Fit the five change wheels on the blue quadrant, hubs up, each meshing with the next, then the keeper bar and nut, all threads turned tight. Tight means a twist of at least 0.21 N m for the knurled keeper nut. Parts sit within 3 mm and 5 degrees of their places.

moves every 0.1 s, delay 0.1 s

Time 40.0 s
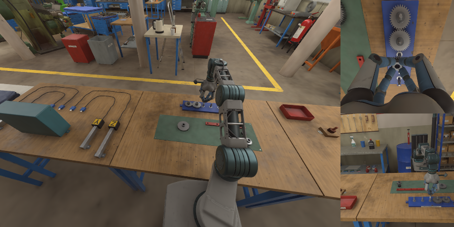C547 R566648426500600499579501561019t500481656i519500656m500519657r481500657e564583353

hold
R500500500
hold
hold
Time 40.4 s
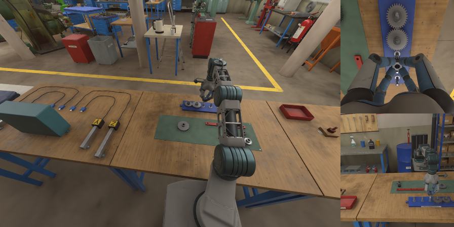C547 R567648427500600500579500561019t500481656i519500656m500519657r481500657e563586355

hold
hold
R499501500500499499500
R498504500500498498500e492504500
R498509500500497499500
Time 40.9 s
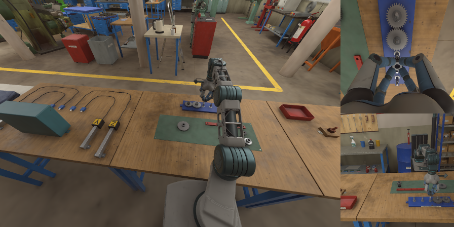C547 R567648427501600500579500561019t500481656i519500656m500519657r481500657e562586355

R500513499
R501513499500498500500
R499512500
R499510500500498500500
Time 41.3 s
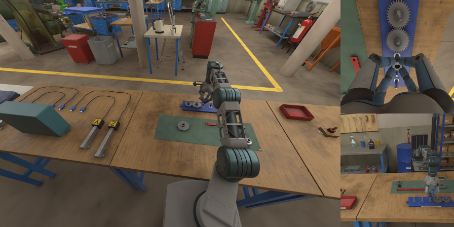C547 R566653427501600500577499564019t500481656i519500656m500519657r481500657e563589355

R501508500
R501508500500500500500
R500509500
R500509500
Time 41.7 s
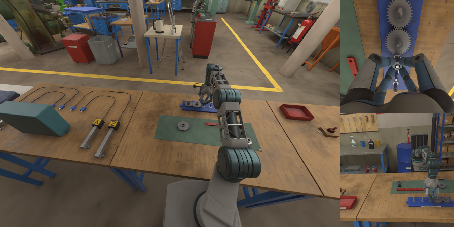C547 R567657427502600500576499565019t500481656i519500656m500519657r481500657e564590355

R500508500
R500508500
R500508500
R500507500
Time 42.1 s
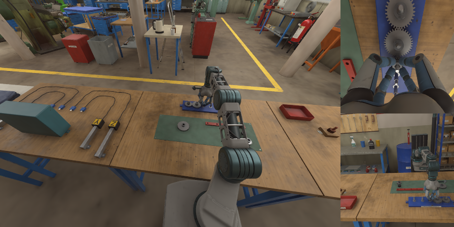C547 R567661427502600500576499565019t500481656i519500656m500519657r481500657e564591355

R500505500
hold
R500501500
hold
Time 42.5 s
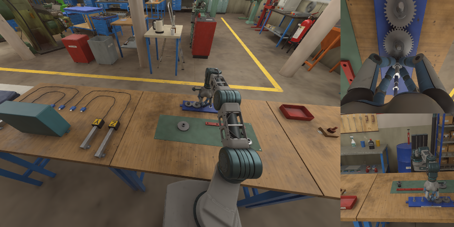C547 R567663427502600500576499565021t500480657i520500657m500520657r480500658e564592355

hold
Rt500509496i486500493m500485493r515500493
R500500500t500499500i499500500m500499500r499500500
R500499500t500498500i502500500m500502500r498500500
R500498500t500496500i504500500m500504500r496500500
R500491500t500492500i508500500m500508500r491500500
R499482499t500492500i508500500m500508499
R493473492t500495501m500505500
R485471484r498500500
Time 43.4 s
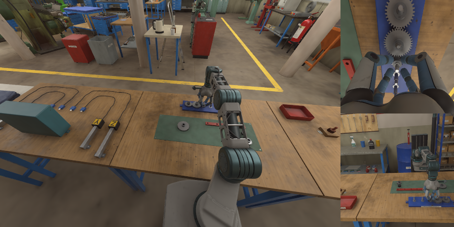C547 R566659427502600500576499565036t500473657i527500657m500527657r472500658e564590355

R476480472500501500500
R468494463i500500501e499473466
R464502459500501501500
R463506459499502501500
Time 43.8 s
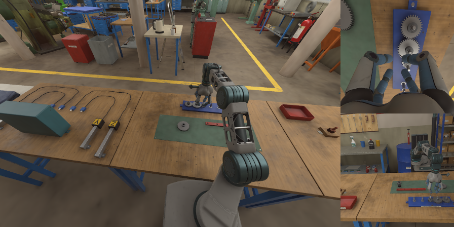C547 R557651416502600501577498564040t500471658i530500657m500529657r470500658e563578345

R463508459
R463509459499501501500
R464509459500501501500
R465509459500501501500
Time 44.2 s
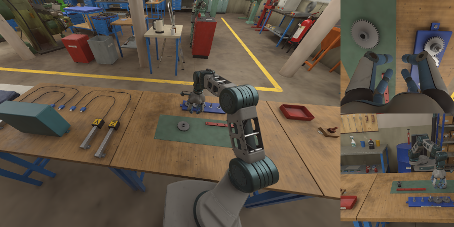C547 R541654399501600500578499563040t500471658i529500658m500529657r470500658e560570332

R466508462
R470507466499501501500e494495481
R477506475
R486504484
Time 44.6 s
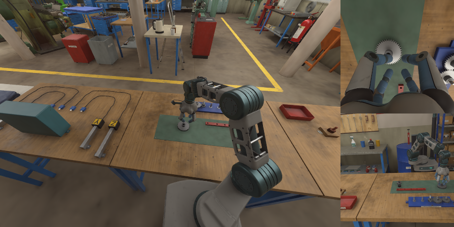C547 R527658383501600501579499562040t500471658i529500658m500529657r470500658e556566322

R493502493
R498500498500500501500
hold
R501500500
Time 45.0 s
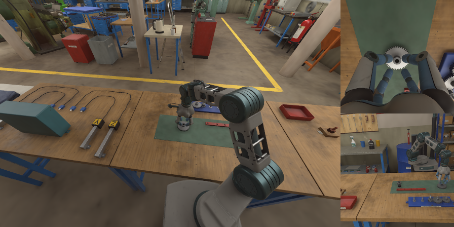C547 R523659378500600501579500561040t500471658i529500658m500529657r470500658e555565320

hold
hold
hold
R500504500t500503499i496500498m500497499r504500498
R500509500t500506498i491500497m500492498r509500497
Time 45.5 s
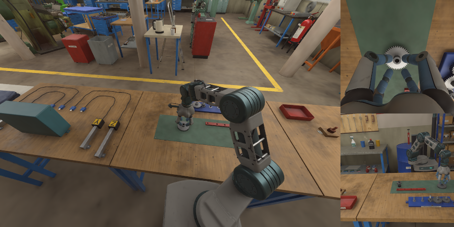C547 R523659378500600501579500561039t500471658i529500658m500529657r470500658e556565320

R500513500499500500500t500502499i496500499m500498499r504500499
R499513500t500504499i494500498m500494498r507500498
R499512500t500498502i504500502m500503502r496500502
R500509499t500497502m500503502
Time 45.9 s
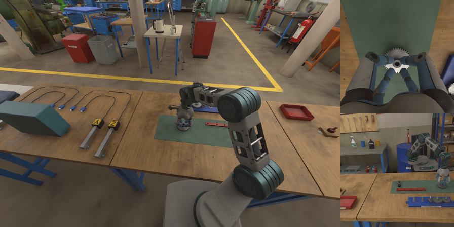C547 R523665378500600499579500561029t500476656i522500656m500524655r478500656e555567322

R500505500t500497501
hold
R500500500i501500500
hold
Rt500505500i495500500m500495500r505500500
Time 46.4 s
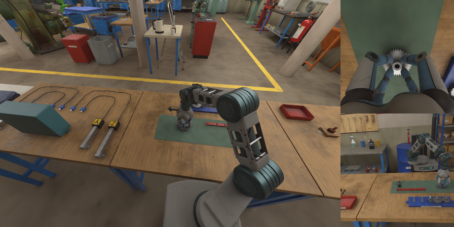C547 R523666378500600500579500561036t500473658i527500658m500527658r473500658e554568323

hold
R500501500t500505500i495500500m500495500r506500500
Rt500506500i495500500m500495500r506500500
Rt500505500i495500500m500495500r506500500
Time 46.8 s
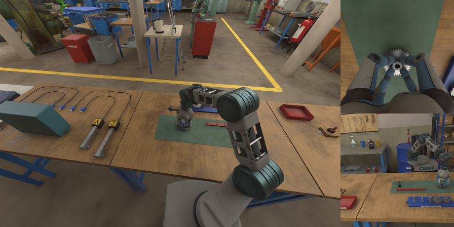C547 R523667378500600500579500561025t500478658i522500658m500522658r478500658e554568323

Rt500501500i497500500m500499500r501500500
Rt500507496i489500494m500488494r512500494
Rt500515491i478500487m500477487r523500487
Rt500520488i471500481m500470481r530500481
Rm500471482
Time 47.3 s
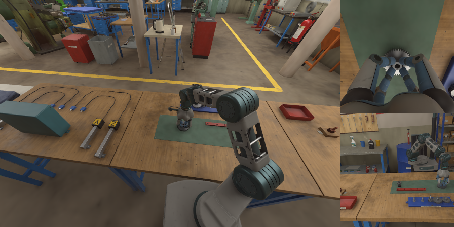C547 R523667378500600500579500561020t500481657i520500657m500520657r481500658e554568323

R500498500t500518490i472500483
R500491500
R501480501500500500500
R504467504
